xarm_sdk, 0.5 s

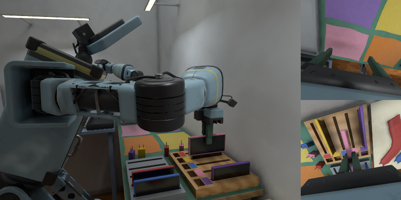R 551 -252 947, -1 0 -100, 1 -100 0, 10. L 387 373 983, 0 0 -100, 0 -100 0, 110. Base. Camera 242 -774 1176, 20 97 -13, 98 -20 -3
right.set_servo_cartesian([550.7, -252.4, 947.2, -179.8, 0.4, 0.8])
right.set_gripper_position(75)
left.set_servo_cartesian([387.3, 372.7, 983.5, -179.9, 0.0, 0.0])
left.set_gripper_position(850)
base.move(0.0, 0.0, 0.0)

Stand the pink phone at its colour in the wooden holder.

right.set_servo_cartesian([602.5, -261.2, 929.0, -179.8, -0.1, 0.7])
right.set_gripper_position(53)
left.set_servo_cartesian([387.2, 372.9, 983.5, -180.0, 0.0, 0.0])
base.move(-0.1, -0.1, 0.0)
